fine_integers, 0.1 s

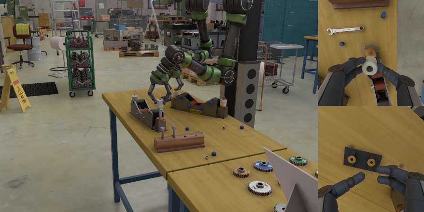R 254 -185 67, 2 -2 -100, -62 78 -3, 23, tips 0 -21 130, 12 20 130, -12 19 131. L 533 278 154, -1 -1 -100, 97 -24 0, 23, tips 0 20 145, 12 -20 147, -12 -21 146. Base. Camera 1073 1641 595, -35 -89 -30, -93 37 0
25407,-18527,6750,-10263,29576,-370,2275,0,-2051,12978,1151,1952,13047,-1152,1915,13055,53344,27789,15412,24645,19390,-170,2332,0,1974,14512,1152,-1998,14653,-1152,-2138,14629,0,0,0

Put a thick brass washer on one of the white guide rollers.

24743,-18838,6617,-10044,29677,-299,2256,0,-2075,12988,1152,1892,13092,-1151,1905,13064,53359,27804,15411,24644,19385,-173,872,0,604,14061,1152,-805,14194,-1151,-904,14240,9,10,1
